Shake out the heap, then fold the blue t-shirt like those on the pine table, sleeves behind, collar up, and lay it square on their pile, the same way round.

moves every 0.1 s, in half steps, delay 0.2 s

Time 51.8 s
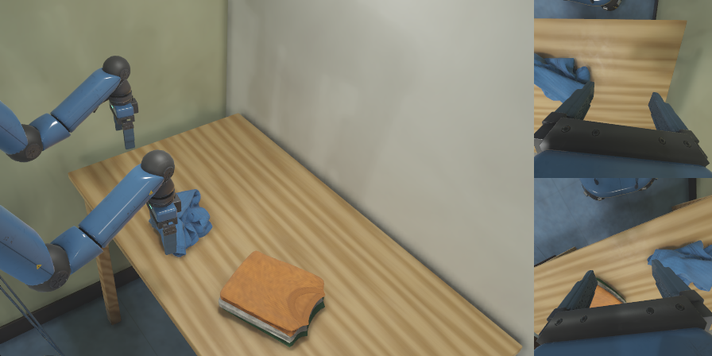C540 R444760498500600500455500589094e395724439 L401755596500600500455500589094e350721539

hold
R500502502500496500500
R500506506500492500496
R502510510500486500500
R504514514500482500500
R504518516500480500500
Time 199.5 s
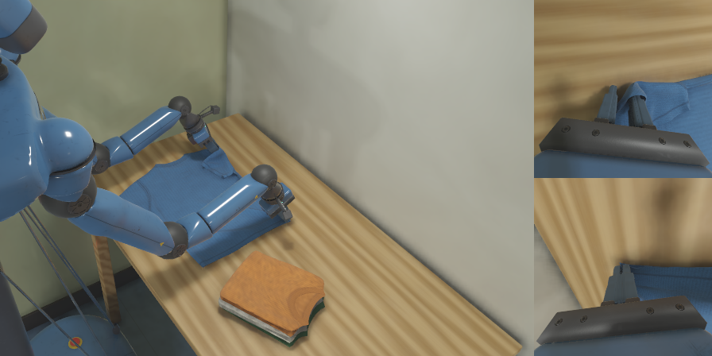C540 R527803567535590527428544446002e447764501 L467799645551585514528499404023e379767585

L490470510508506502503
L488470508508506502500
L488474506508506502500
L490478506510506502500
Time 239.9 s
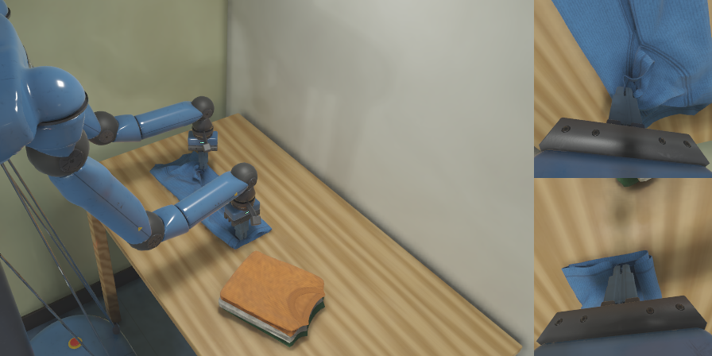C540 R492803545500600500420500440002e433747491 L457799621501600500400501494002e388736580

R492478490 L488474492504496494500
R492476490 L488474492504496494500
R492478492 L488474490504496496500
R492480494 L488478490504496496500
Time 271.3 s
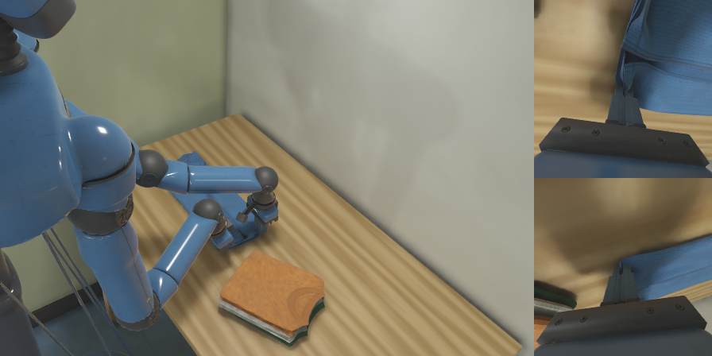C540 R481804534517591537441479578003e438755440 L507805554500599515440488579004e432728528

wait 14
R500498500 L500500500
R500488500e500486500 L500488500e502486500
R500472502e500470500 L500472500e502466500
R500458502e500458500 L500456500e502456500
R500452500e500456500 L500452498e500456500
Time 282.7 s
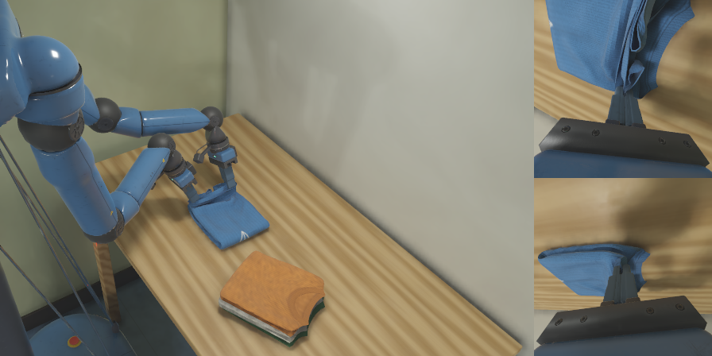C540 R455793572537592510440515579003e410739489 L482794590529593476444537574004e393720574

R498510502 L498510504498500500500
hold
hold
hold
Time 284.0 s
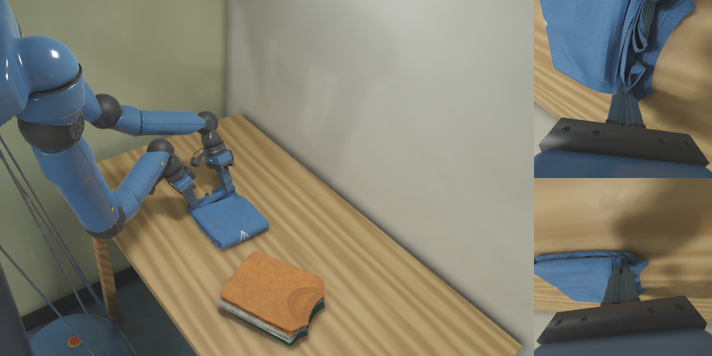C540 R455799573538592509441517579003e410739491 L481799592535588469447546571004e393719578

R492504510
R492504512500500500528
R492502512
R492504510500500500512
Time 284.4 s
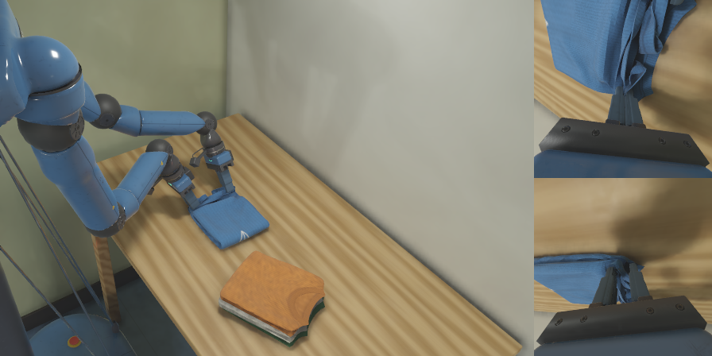C540 R453800575538592509441517579038e410738493 L481799592535588469447547571004e393719578

R492504508
R494504508
R496504506
R498506504
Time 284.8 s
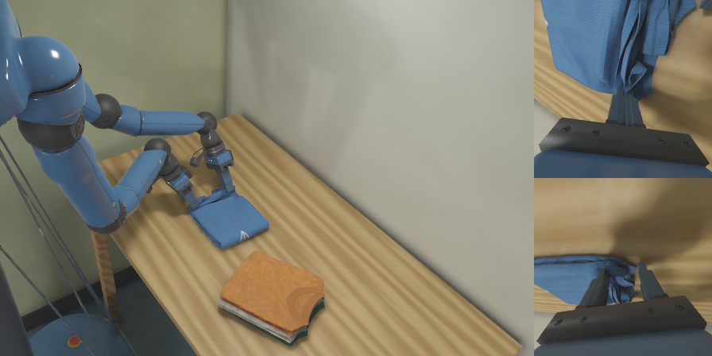C540 R452801577538592509441517579050e410737495 L481799592535588469447547571004e393719578

R500508502
R500508500
R500508498
R500508498
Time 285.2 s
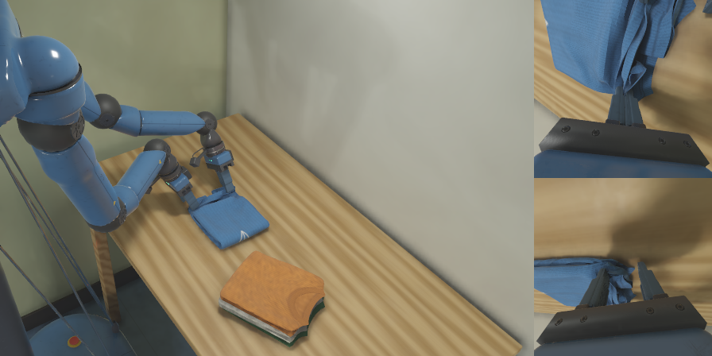C540 R452802578538592509441517579050e410737496 L481799592535588469447547571004e393719578

hold
R498502500
hold
hold
hold
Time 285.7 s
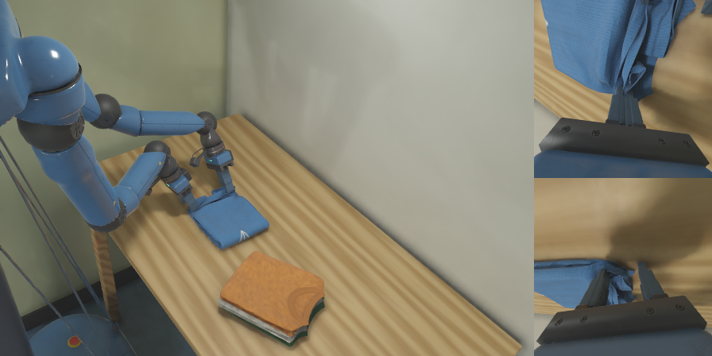C540 R452803578538592509441517579050e410737496 L481799592535588469447547571004e393719578

hold
hold
R500502500
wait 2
R502502498498500500494
R502502496496500498488
R504502494
R504502492498500498487
R504502492496500498500
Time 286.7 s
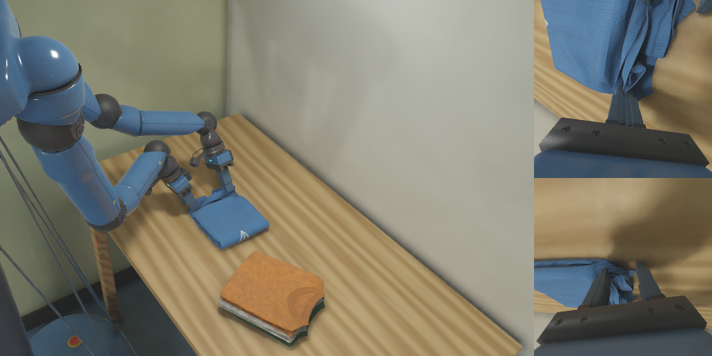C540 R452803577539592507441519578038e410737496 L481799592535588469447547571004e393719578

R504502494496500498493
R506502494496500498500
R504502494498500498494
R504502494498500498500
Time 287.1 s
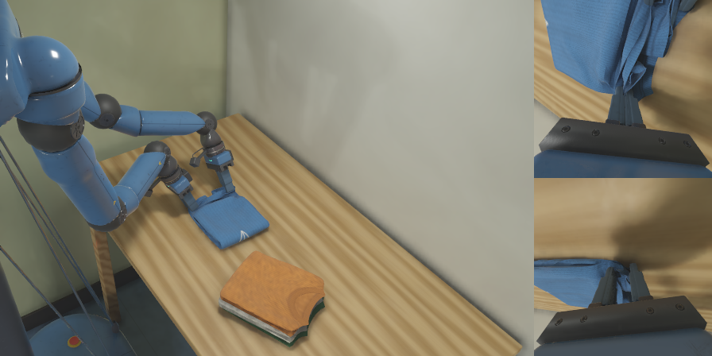C540 R453803576541591505441522578025e410737496 L481799592535588469447547571004e393719578

R504502494498500498493
R504502494496500498500
R504502494496500498493
R504500494498500498493
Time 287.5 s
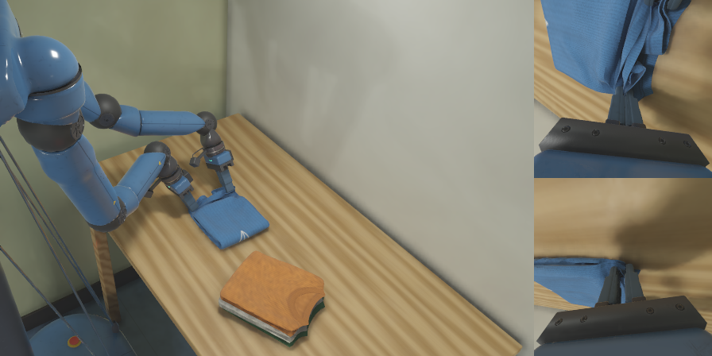C540 R454803574543590503442525577013e410737496 L481799591535588469447547571004e393719578

R504500494
R504502496 L500500500
hold
hold
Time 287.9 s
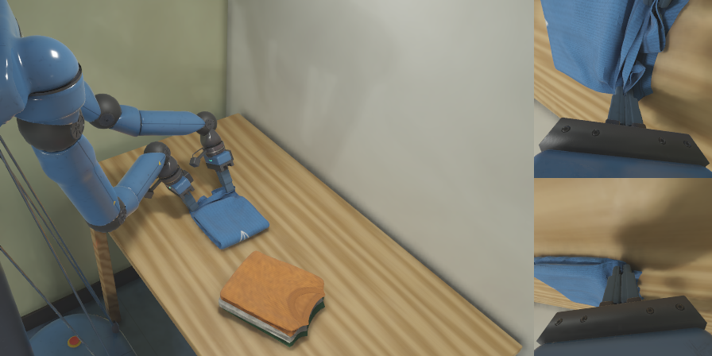C540 R455803574543590502442526577005e410737496 L481799592535588468447547571004e393719578

hold
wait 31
R500496498502500502500
R500490498504500504500
R502486498508500504500
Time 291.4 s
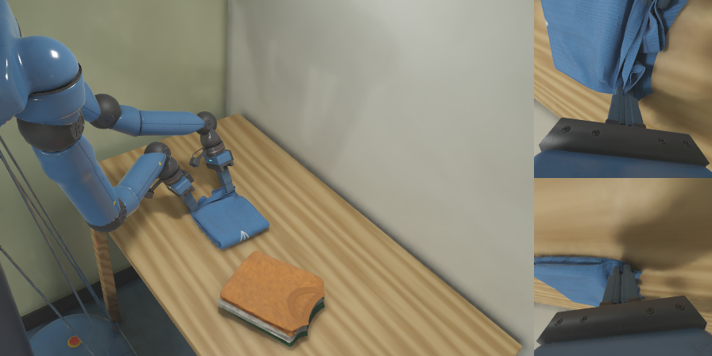C540 R455803573543590503442525577005e410737495 L481799592535588468447547571004e393719578

R502482498508500506500
R502480498508500506500
R502478500508500506500
R500482500506500504500
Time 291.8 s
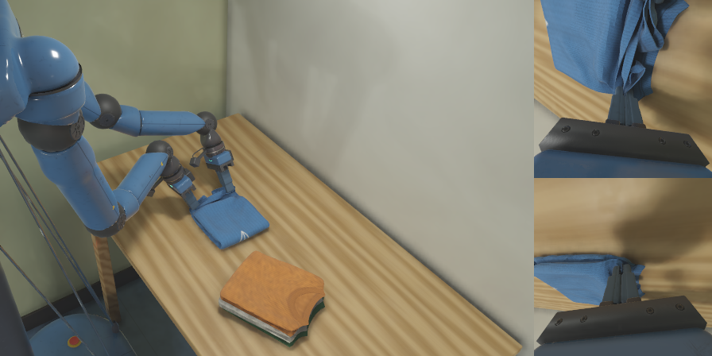C540 R455799573539592508441518578005e410738492 L481799592535588469447547571004e393719578

R500488498506500504500
R500494498
hold
hold
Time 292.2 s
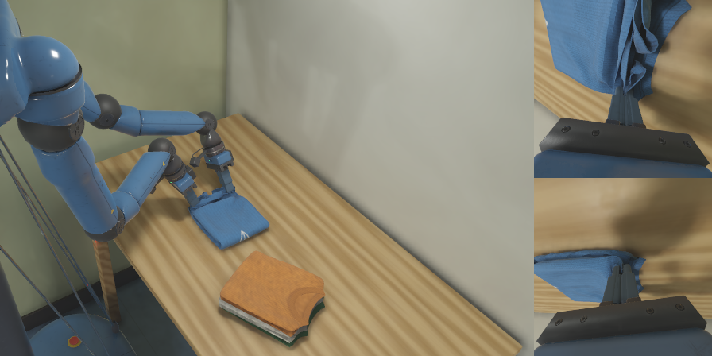C540 R455796573536593512440513579005e410739489 L481799592535588469447547571004e393719578

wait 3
L498500502498500500510
L496498504500500500514
L496498506500500500500
L496498506500500500516
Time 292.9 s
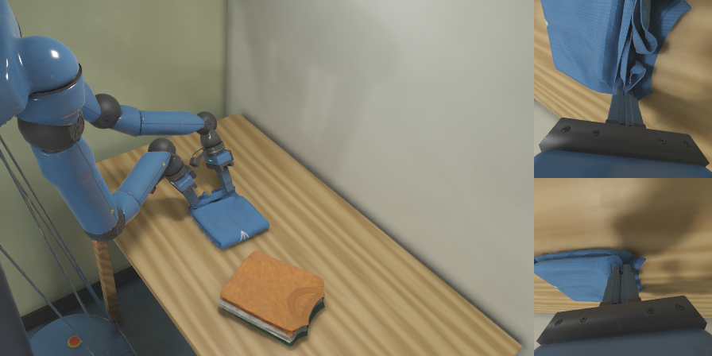C540 R455796573536593512440513579005e410739489 L481799592535588468447547570004e392719578

R500500500502500500500 L496496504
R500502500504500502500 L498494502504500502505
R500502500506500506500 L500488502508500506500
R500502500510500508500 L500484502510500506504
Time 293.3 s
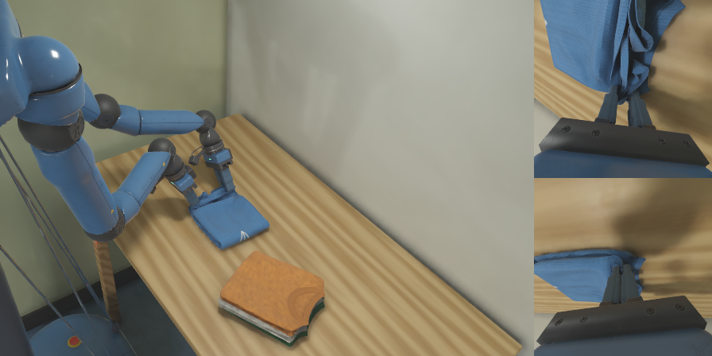C540 R455797573536592512440513579005e410739489 L480798593535588469447546571027e392720578

R500504498510500506500 L498486502510500508500
R500504498510500506500 L498486502510500508504
R500504500508500506500 L500488504512500508500
R500502500506500504500 L500492504512500508507
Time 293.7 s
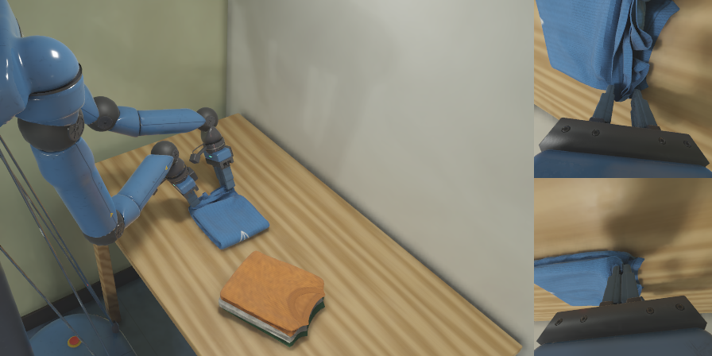C540 R455797573531593519440504580005e410740486 L480795594530592475444538574035e392720576

L502496504512500508500
L500500502512500508507
L500504502512500510500
L500504502512500510507
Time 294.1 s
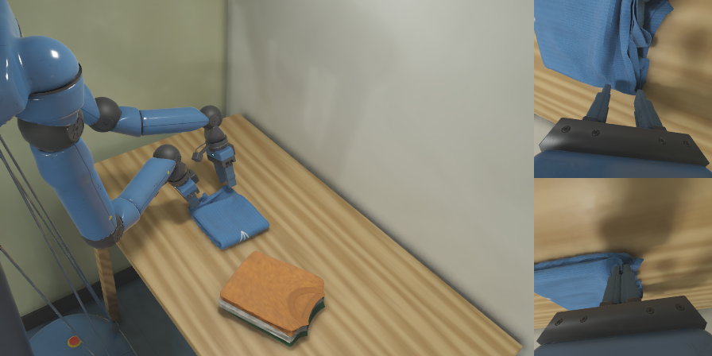C540 R455798573529593522439500580005e410740485 L480794594524596484442528577048e394719574

L502504500512500510500
R500500500 L502504500512500508507
L502504500510500506500
L500506500506500504500
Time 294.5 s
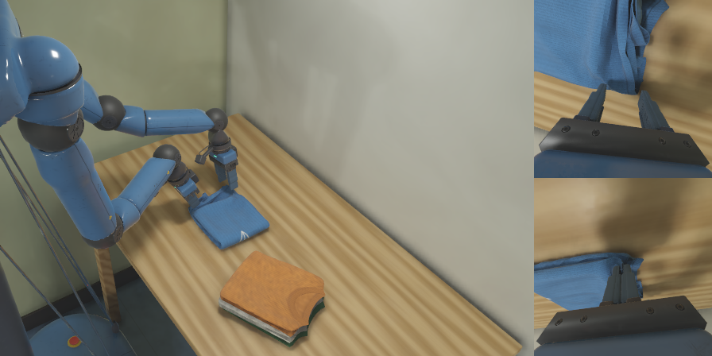C540 R455798573529593522439500580005e410740485 L480795595517598492441516579062e398716573

L500508500
L498514500
L500518500
L500522500
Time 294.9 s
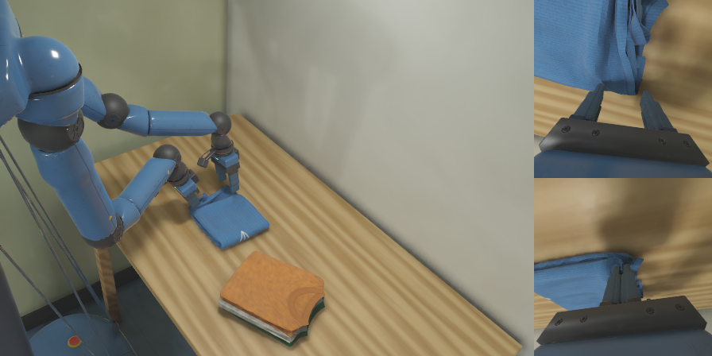C540 R455798573529593522439500580005e410740485 L480797595514599496440512579063e400715573

L502522500
L500522500
L500518500
L498516500
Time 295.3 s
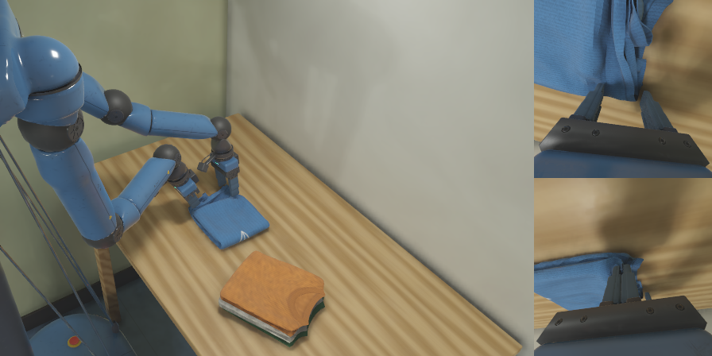C540 R455798573529593522439500580005e410740485 L481802595514599496440512579063e403710574

L500508500
hold
hold
hold
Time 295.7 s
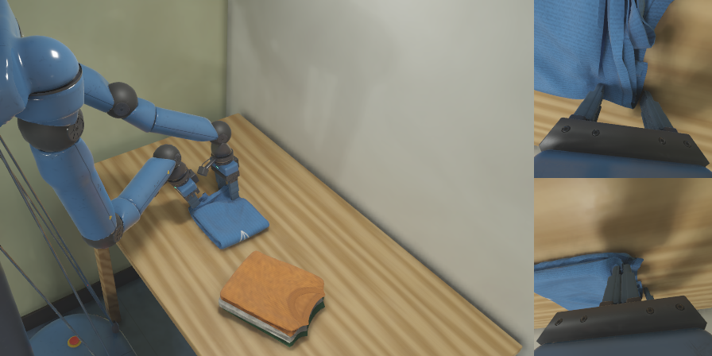C540 R455798573529593522439500580005e410740485 L481804595514599496440512579063e406707575

hold
L500502498500500500494
L502502496500500498490
L504502494500500496490
L502502492498500496490
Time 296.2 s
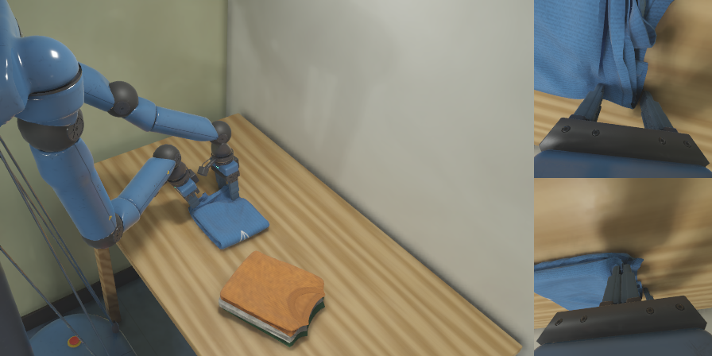C540 R455798573529593522439500580005e410740485 L481804594515599496440512579063e406707575

L502502492498500496490
L502500494498500496490
L504500494498500494490
L504502494498500494490
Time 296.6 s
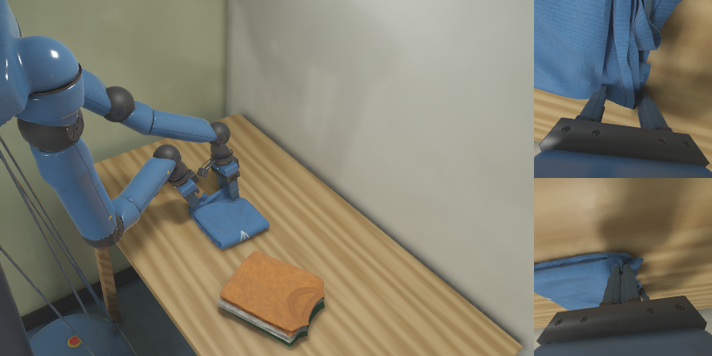C540 R455798573529593522439500580005e410740485 L482804593518598495441515579053e403711573

L504502494496500496490
L504502494494500496490
L504500494494500494493
L504500494494498494490
